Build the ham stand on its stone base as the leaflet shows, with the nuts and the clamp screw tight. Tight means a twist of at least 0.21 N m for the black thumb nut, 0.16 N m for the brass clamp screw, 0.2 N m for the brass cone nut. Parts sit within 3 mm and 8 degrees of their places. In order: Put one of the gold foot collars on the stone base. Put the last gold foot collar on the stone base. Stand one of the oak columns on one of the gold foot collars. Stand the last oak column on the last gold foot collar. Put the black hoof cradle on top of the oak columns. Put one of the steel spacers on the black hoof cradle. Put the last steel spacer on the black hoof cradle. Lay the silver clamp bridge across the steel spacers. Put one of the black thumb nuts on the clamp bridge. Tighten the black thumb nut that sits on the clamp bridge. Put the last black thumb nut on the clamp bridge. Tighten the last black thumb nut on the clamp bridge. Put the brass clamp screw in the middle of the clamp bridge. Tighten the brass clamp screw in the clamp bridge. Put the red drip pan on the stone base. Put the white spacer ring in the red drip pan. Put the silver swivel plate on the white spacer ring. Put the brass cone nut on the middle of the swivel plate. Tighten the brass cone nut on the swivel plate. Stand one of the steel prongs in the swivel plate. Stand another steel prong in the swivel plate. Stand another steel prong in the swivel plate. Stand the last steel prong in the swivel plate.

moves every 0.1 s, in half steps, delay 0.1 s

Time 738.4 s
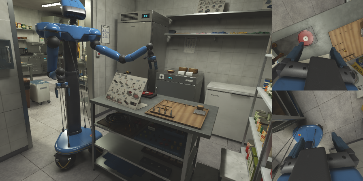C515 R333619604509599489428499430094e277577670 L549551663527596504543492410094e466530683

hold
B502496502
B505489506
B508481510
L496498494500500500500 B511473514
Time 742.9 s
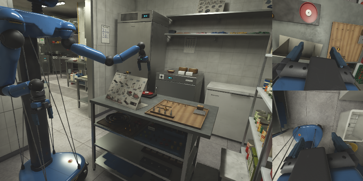C515 R359619476514599494468499405094e279577510 L524551629522596515579491440094e440530608

B529490507
B530490507
B532489508
B533488509
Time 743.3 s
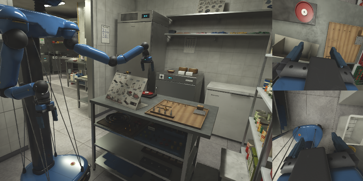C515 R371619468514599495470499404094e290577500 L532550624522596516581491441094e449530602

B534488509
B534488509
B535488509
B537487509
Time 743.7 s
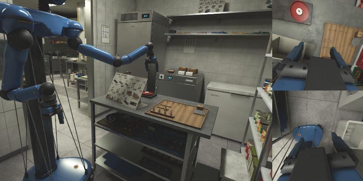C515 R385619459514599495473499404094e304577488 L542551620521596516582491444094e460530595

B537487509
B538487510
B539487510
B539486510
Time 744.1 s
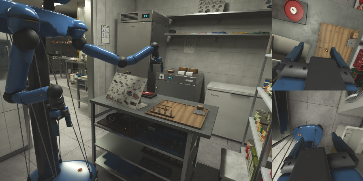C515 R401619450514599495476499403094e318577477 L553551615521596517584491446094e471530587

B539486510
B540486510
B541486510
B541486511
